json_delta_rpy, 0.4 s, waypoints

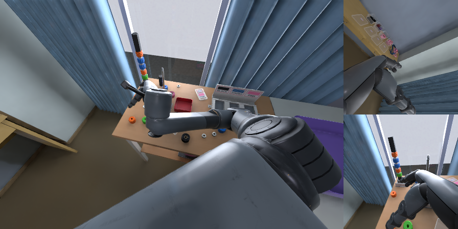R 490 -62 212, 51 51 -70, 70 -71 -1, 96, tips 17 -13 122, 29 106 123, 6 107 125, -18 107 121. L 282 515 460, 90 -44 -1, -41 -84 36, 96, tips 17 13 122, 29 -106 124, 6 -107 125, -18 -107 121. Base. Head -27 56. Camera 113 -33 579, 50 -26 -83, -46 -89 0

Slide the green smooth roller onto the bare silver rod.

{"right": {"position": {"x": -9.7, "y": -4.8, "z": -13.7}, "rotation": {"roll": 2.2, "pitch": 4.2, "yaw": -4.6}, "thumb": {"thumb_x": -0.1, "thumb_y": 0.1, "thumb_z": 0.0}, "index": {"index_x": 0.0, "index_y": -0.1, "index_z": 0.0}, "middle": {"middle_x": 0.0, "middle_y": -0.1, "middle_z": 0.0}, "ring": {"ring_x": 0.0, "ring_y": -0.1, "ring_z": 0.0}}, "left": {"position": {"x": 0.1, "y": -0.1, "z": -0.1}}, "head": {"pan": 0.2, "tilt": 0.0}}
